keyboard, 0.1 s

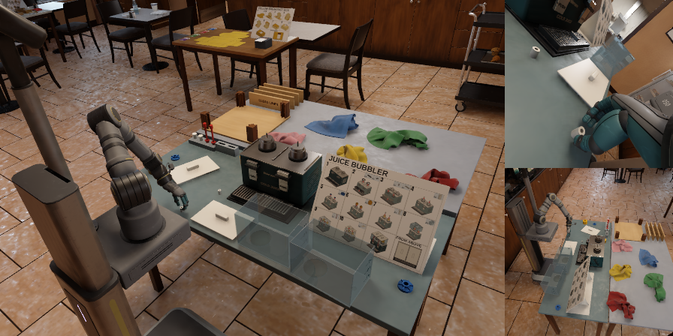R -364 972 1208, 0 100 0, 79 -1 -61, 24, tips 13 21 104, 18 57 105, 4 58 105. Base. Camera 1005, -4 55 83, 100 7 0

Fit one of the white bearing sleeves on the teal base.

> f2 x1
